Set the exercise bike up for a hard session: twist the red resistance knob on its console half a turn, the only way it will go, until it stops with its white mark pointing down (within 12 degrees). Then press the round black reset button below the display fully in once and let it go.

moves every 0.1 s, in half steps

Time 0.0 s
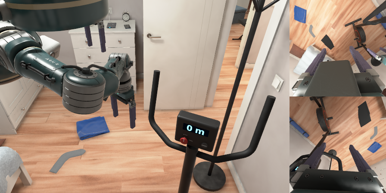C537 R480637388500600500426500567080e468566335 L449593452500600500575500433080e399555463

R500500500500500500482
R513500507505500497500
R533500519512498490500
R559498532518496481500
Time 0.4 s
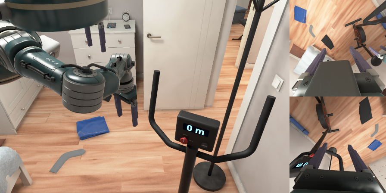C537 R484637390504600505425500566065e468565335 L449593452500600500575500433080e399555463

R577492542524494474500
R589486545526492471500
R592480539527490469500
R591474535525490466500
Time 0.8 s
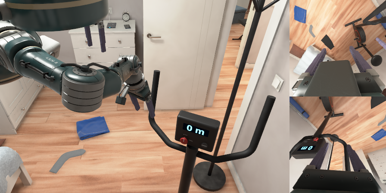C537 R502634398523595523422504562062e468565335 L449593452500600500575500433080e399555463

R592466529522488464500
R587462524520488463500
R585458521520486463500
R580454516518486463500
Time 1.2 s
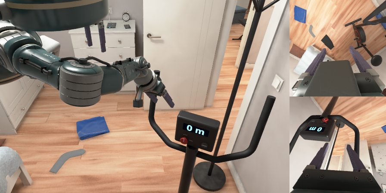C537 R520626403543582538419516556062e468561334 L449593452500600500575500433080e399555463

R577450512516486462500
R570448506511486464500
R567444503510486461500
R564442499510486461500
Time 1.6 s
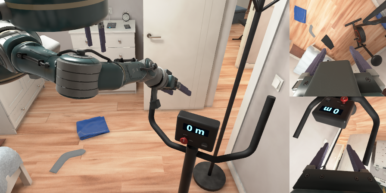C537 R534615404558565550420533550062e467557334 L449593452500600500575500433080e399555463

R556442497508484463500
R550440494506484462500
R545440491506484462500
R537444489503486464500
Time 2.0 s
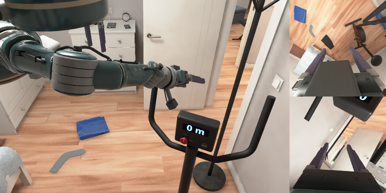C537 R544603402566546559426552542062e466554333 L449593452500600500575500433080e399555463

R527454489502488470500
R520460490501488474500
R516466491501490476500
R512468490498490477500
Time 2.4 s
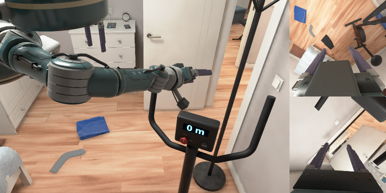C537 R548595400568534565433565537062e464557330 L449593452500600500575500433080e399555463

R510470492498490479500
R508472489498492479500
R507466485499490475500
R506456481498484469500
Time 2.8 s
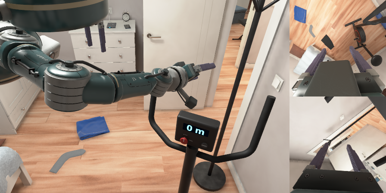C537 R549589398568523570442576531062e463559328 L449593452500600500575500433080e399555463

R503454476495482464500
R495458474493482464500
R489462471493482464500
R484466470493480464500
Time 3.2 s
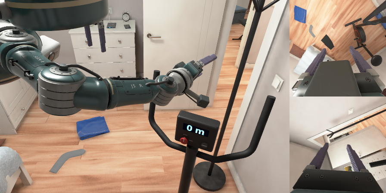C537 R548580392562510578460589520062e461560326 L449593452500600500575500433080e399555463

R478472469491478463500
R471478470491478465500
R464484468490478467500
R458490465490478467500
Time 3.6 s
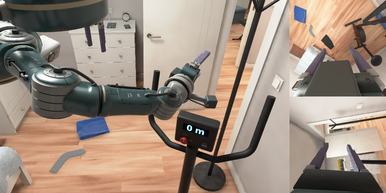C537 R541576386551502586481598509062e459560324 L449593452500600500575500433080e399555463

R463496472491480474500
R471500480494486480500
R484500491481492462500e496510497 Le500500500
R493500494464496425500
